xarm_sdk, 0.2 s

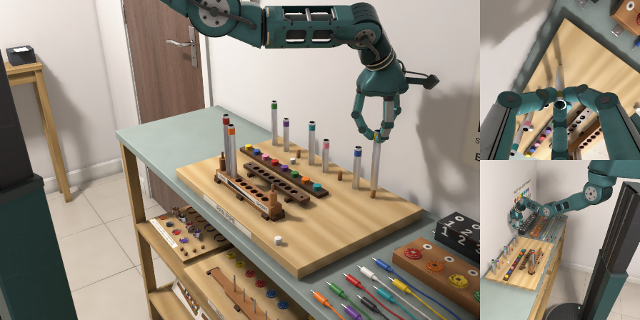R 509 -416 177, 0 -1 -100, -97 25 0, 8, tips 0 -13 150, 11 6 151, -11 6 150. Base. Camera -360 -800 573, 67 60 -44, 65 -76 -5
arm.set_servo_cartesian([508.7, -416.0, 177.4, -179.7, -0.2, -104.6])
arm.set_gripper_position(48)
arm.move_thumb(0.0, -12.6, 150.3)
arm.move_index(10.7, 6.2, 150.7)
arm.move_middle(-10.9, 6.3, 150.4)
base.move(0.0, 0.0, 0.0)

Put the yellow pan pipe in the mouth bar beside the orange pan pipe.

arm.set_servo_cartesian([501.0, -402.9, 195.2, -180.2, -0.1, -103.1])
arm.set_gripper_position(210)
arm.move_thumb(0.0, 18.1, 127.2)
arm.move_index(-27.7, -15.5, 113.1)
arm.move_middle(26.5, -15.4, 113.8)
